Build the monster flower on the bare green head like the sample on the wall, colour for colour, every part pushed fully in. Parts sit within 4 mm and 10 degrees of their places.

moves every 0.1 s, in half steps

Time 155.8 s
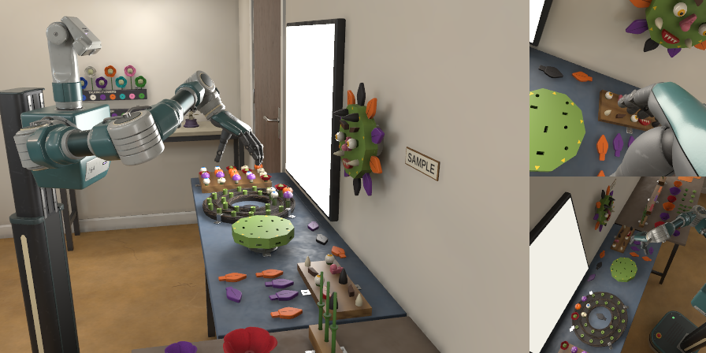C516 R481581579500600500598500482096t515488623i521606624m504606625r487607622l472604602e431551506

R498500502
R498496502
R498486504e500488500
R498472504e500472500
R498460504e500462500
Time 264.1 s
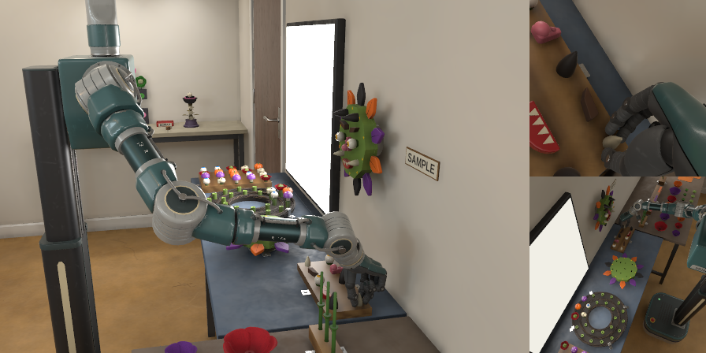C516 R554645502500600500576500565012t515533625i524561625m506559626r490540566l478539560e458580471

Rt500504500i500495500m500495500
Rt500499500i500495500m500500499
R498494502t500502499i500499500m500498499
R498490502t501508497i499499499m500496498l501500499
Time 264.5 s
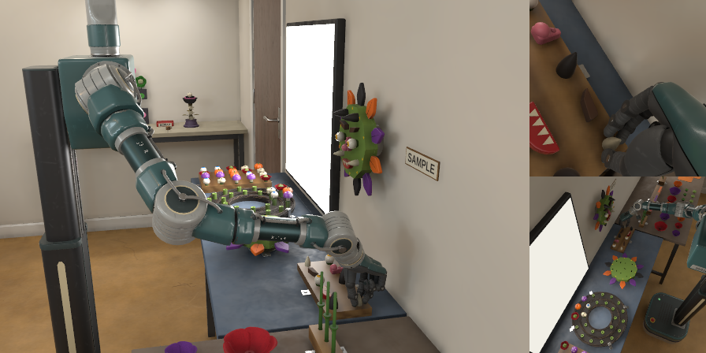C516 R554645502500600500576500565011t515533625i524558626m507558625r490540566l478539560e458580471

R498482502t501514496i499497498m499494498r500500497l501500497
R496474504
R488460512t501511497i499495498r500500497
R476448526r500500497l501500497
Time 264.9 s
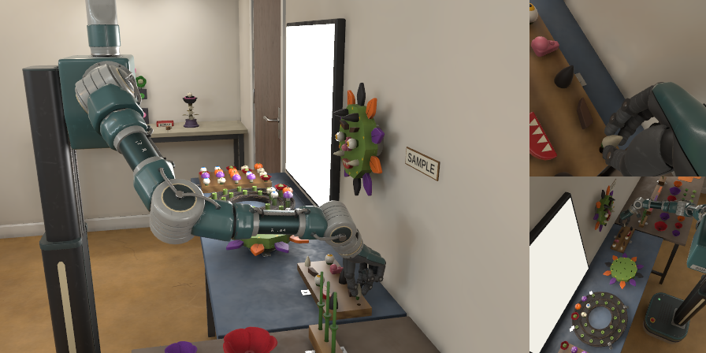C516 R553638504500600500576500565008t515536624i524559625m506557625r490540563l479539557e457578468

R456440548t500509497i499494498
R440438568
R426448584t500511496i499493498m500494497r500501497l500500498
R422460592t501513496m500493497l500500498
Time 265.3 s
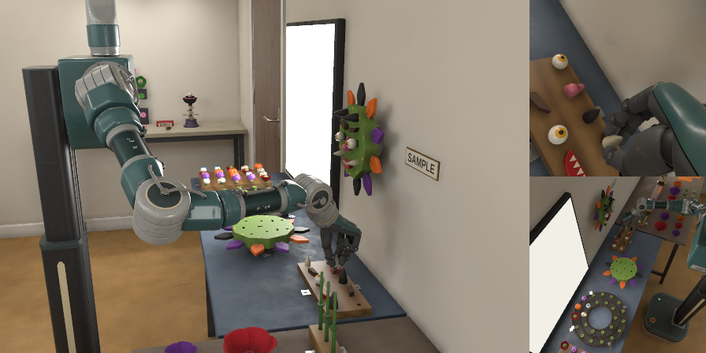C516 R540627519501600499576500565007t515536624i524559625m506557625r490540559l479539554e452575462

R420478594i498493498r500501497l500500498
R420490592l500501498
R418496594r500501498
R418498594i499492497
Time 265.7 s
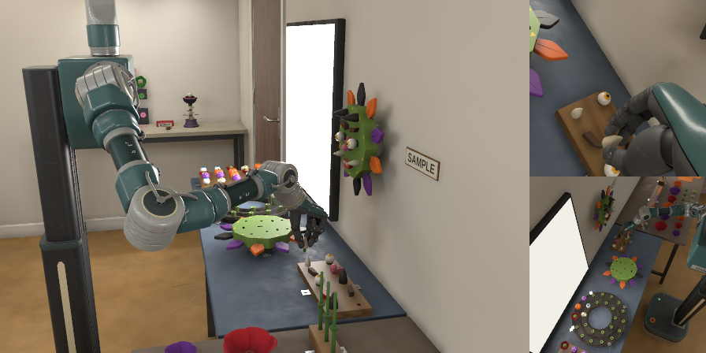C516 R523625538501600499576500565007t515536624i524559625m506556625r490541557l479540552e448579462

R420500594
R420500594r499502499l500501499
R420498594
R420498592
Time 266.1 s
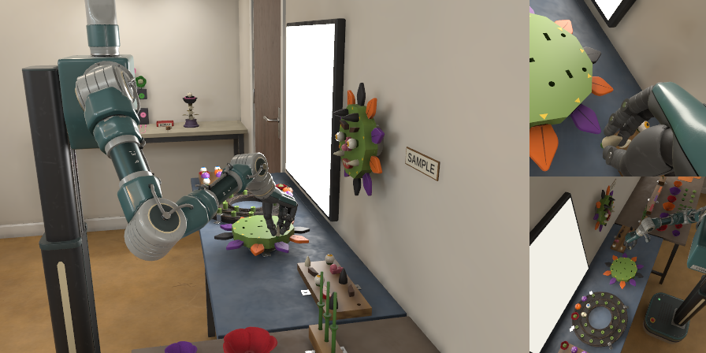C516 R506625558500600500576500565007t515536624i524558625m506556625r490543556l478541551e446588470

R422504590
R424510588
R436514574
R452516556
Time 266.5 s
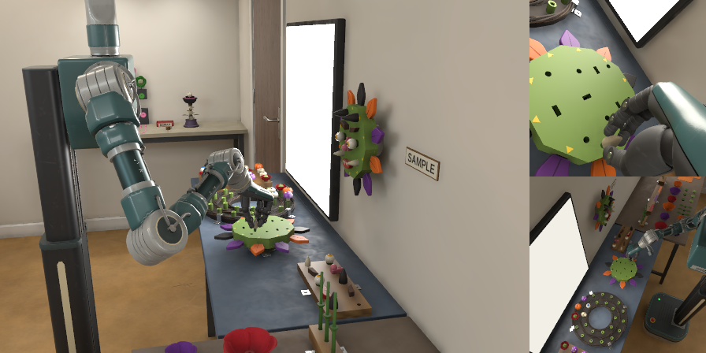C516 R491627575500600499576500565007t515536624i524558625m506556625r490543556l478541551e444598483

R474512530
R490504510
hold
hold
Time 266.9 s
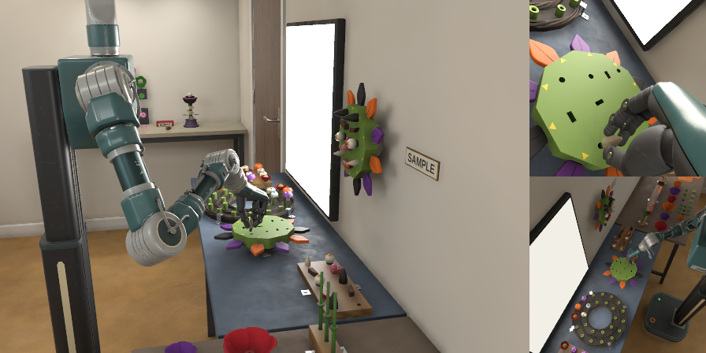C516 R489628577500600500576500565007t515536624i524558625m506556625r490543556l478541551e443600486

R500502500
R500506500502500494500
R500510500
R498508502500500496500
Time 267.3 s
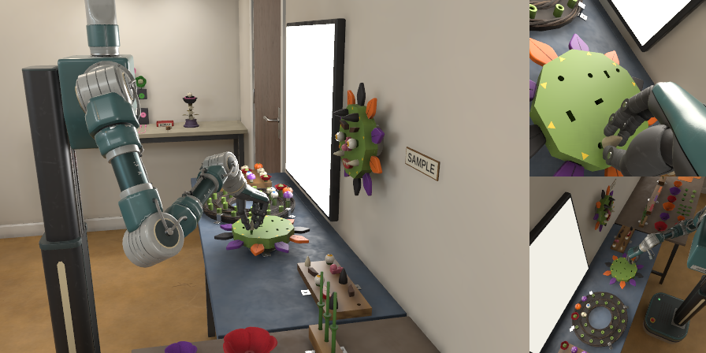C516 R490630577503600501576497565007t515536624i524558625m506556625r490543556l478541551e441600485

R498508502
R498506502
R498506502
R498506502
